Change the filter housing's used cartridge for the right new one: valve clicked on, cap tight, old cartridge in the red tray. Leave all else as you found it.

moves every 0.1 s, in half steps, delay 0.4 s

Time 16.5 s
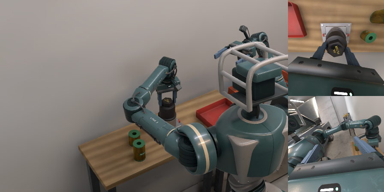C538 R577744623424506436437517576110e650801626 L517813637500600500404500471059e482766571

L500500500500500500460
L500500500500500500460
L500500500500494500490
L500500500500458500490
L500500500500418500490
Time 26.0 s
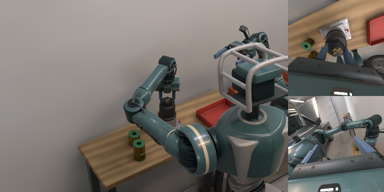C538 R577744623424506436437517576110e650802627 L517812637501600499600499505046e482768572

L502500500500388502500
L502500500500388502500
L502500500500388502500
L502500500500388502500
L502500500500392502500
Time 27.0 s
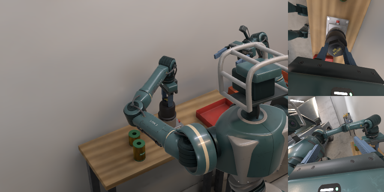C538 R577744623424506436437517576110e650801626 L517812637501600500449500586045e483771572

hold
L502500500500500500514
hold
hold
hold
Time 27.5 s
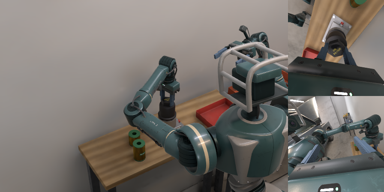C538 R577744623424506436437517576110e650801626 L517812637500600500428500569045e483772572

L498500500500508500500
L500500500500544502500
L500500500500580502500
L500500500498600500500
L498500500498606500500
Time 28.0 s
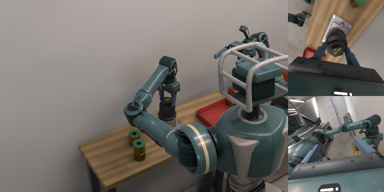C538 R577744623424506436437517576110e650801626 L517812637500600500428500570059e483772572

L500500500500606500500
L500500500500606500500
L500500500500606502500
L500500502500606502500
L500500500500606500500
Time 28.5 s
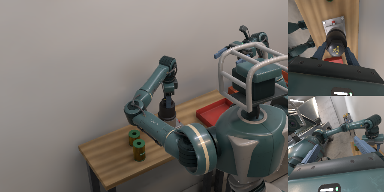C538 R577744623424506436437517576110e650801626 L517812637500600500500500600059e483771572

L500500500500604500500
L500500500500604500500
L500500500498606500500
L500500500498606500500
L500500500500608500500
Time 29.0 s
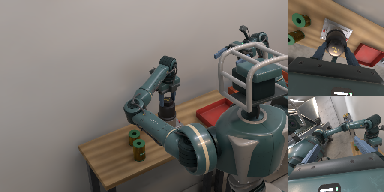C538 R577744623424506436437517576110e650801626 L517812637500600500583500555059e483769572

L500500500500608500500
L500500500500606500500
L500500500500606500500
L498500500500606500500
L498500500500606502500
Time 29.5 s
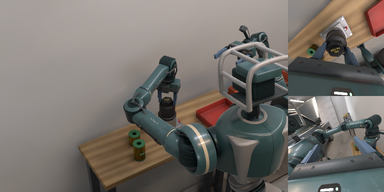C538 R577744623424506436437517576110e650801626 L517812637500600500592500460059e482768572

L500500500500602502500
L502500500500584500500
L500500500500560500500
L500500500500538500500
L500500500500522500500
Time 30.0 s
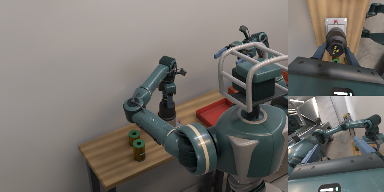C538 R577744623424506436437517576110e650801626 L517812637500600500518500402059e482767571

hold
hold
hold
L500500500500500500460
L500500500500500500460
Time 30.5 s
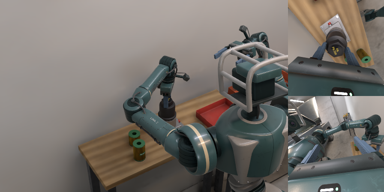C538 R577744623424506436437517576110e650801626 L517812637500600500476500403059e482766571

L500500500500500500460
L500500500500500500460
L500500500500500500490
L500500500500500500490
L500500500500476500490
L500500500500436500500
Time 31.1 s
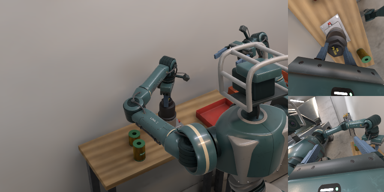C538 R577744623424506436437517576110e650801626 L517812637500600500476500403046e482766571

L500500500500406500500
L500498500500394498500
L500498500500390498500
L500498500502388498500
L500498500502386498500
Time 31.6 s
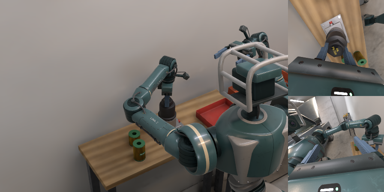C538 R577744623424506436437517576110e650801626 L517812637500600500497500400046e482766571

L500498500502386498500
L500496500502388500500
L500496500502388500500
L500496500502388500500
L502496500502388500500
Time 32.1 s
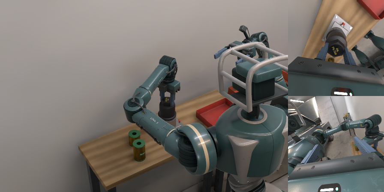C538 R577744623424506436437517576110e650801626 L517812637500600499584500445046e482767572

L502496500502386500500
L502494500502386500500
L502494500502388500500
L502494500502388502500
L502494500502402502500
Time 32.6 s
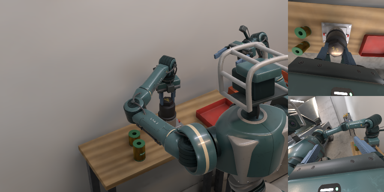C538 R577744623424506436437517576110e650801626 L517811637501600499589500545046e483768572

L502494500502426502500
L502492500502450502500
L502494500502470502500
L500500500500486500500
hold
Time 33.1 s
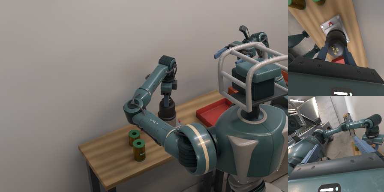C538 R577744623424506436437517576110e650801626 L517811637501600499510501600046e483769572

hold
hold
L500470500
Re500500500 L500440500e502454500
L500418498e501430496
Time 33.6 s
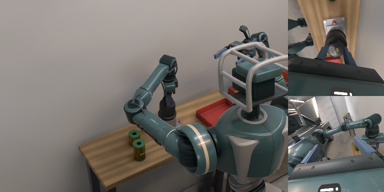C538 R577744623424506436437517576110e650801626 L517811637500600500483500599046e483769572

L495416495e501424492
L476426486500502500500e489434480
L454440474500504500500e473450467
L434466460500506500500e456466450
R496504499500502498460 L419488451500508500500
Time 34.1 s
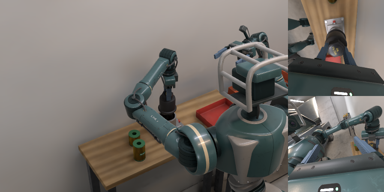C538 R577744623424506436437517576110e650801626 L517800637500600500484500599046e483760572

R475528504503510484460 L412498448500508500500
R452554508507518471460 L410500447498508500500
R437570511509524463464 L412500446498510500500
R430578514509530459500 L414500446500510500500
R429584514510534457500 L414502448500508500500
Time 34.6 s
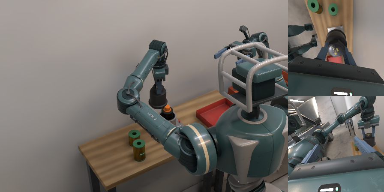C538 R577744623423507436438517577106e650801626 L503787629500600500488500599046e475749562

R429584514510536457500 L414508448500508500500
R428582516509538459500 L417526451500508500500
R430582516509538461500 L424544456500506500500
R432580516511540463500 L437564464500504502500
R432580516512542466500e439484512 L452580471498504502500
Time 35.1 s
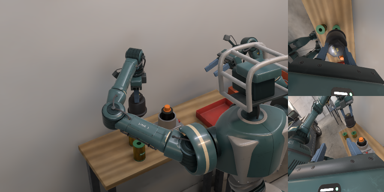C538 R560763625418538457465527590062e652797628 L480787614500600500496500600046e463752544

R432580516512542466500 L467592480
R432580516512544468500 L476598486500500500500
R434576517515544470500 L480600488
R436572515515544472500 L481594491e497526485
R449558511514536478500 L483578491e498516487
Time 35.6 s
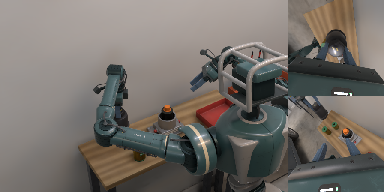C538 R541785629428569490509523597061e642791632 L461801603500600500502500600046e457759530

R466540508511526486500 L487560494
R483522503505514493500 L494542497
R492510501503506496500 L500528500
L502514500
hold
